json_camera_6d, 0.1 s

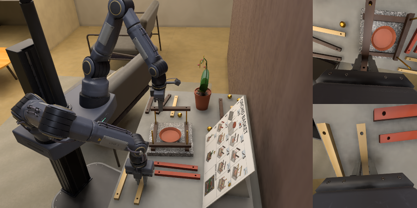R -62 336 1108, 6 81 59, 98 7 -19, 19. L 22 17 1300, 6 80 60, -8 60 -79, 19. Base. Camera 937, -6 -80 -59
{"right": {"position": [-0.062, 0.336, 1.108], "rotation": [0.193, -0.588, 0.785, 0.979, 0.066, -0.191], "gripper": 0.019}, "left": {"position": [0.022, 0.017, 1.300], "rotation": [0.995, -0.003, -0.103, -0.081, 0.602, -0.794], "gripper": 0.019}, "base": [0.000, 0.000, 0.000]}

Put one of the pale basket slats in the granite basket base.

{"right": {"position": [-0.062, 0.335, 1.108], "rotation": [0.193, -0.588, 0.786, 0.979, 0.067, -0.191], "gripper": 0.000}, "left": {"position": [0.023, 0.024, 1.305], "rotation": [0.995, -0.003, -0.103, -0.081, 0.602, -0.795], "gripper": 0.000}, "base": [0.000, 0.000, 0.000]}
